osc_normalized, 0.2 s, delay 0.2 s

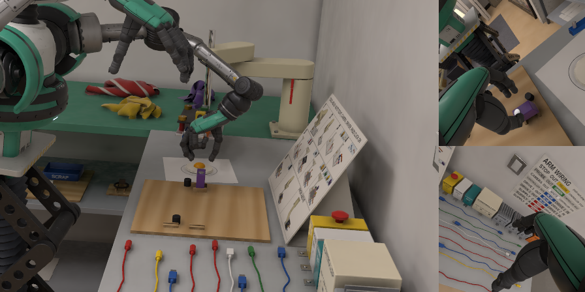R 394 -472 456, 0 0 -100, 100 0 0, 96, tips 15 -12 123, 21 106 124, 4 106 125, -13 107 122, -28 104 102. L 446 168 99, -1 0 -100, 100 1 -1, 37, tips 15 -21 124, 24 -73 125, 7 -73 125, -10 -40 66, -21 -39 60. Base. Camera 566 -1638 713, -4 95 -31, 99 7 8

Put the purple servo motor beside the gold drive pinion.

[0.000, 0.000, 0.000, 0.000, 0.000, 0.000, -1.00, 0.000, 0.000, 0.000, 0.000, 0.000, 0.000, 0.000, 0.000, 0.000, 0.000, 0.000, 0.000, 0.000, 0.000, 0.000, 0.005, -0.002, -0.005, 0.004, 0.005, 0.005, 0.24, 0.000, 0.000, 0.000, 0.000, 0.000, 0.000, 0.000, 0.000, 0.000, 0.000, 0.000, 0.000, 0.000, 0.000, 0.000, 0.000, 0.000, 0.000]
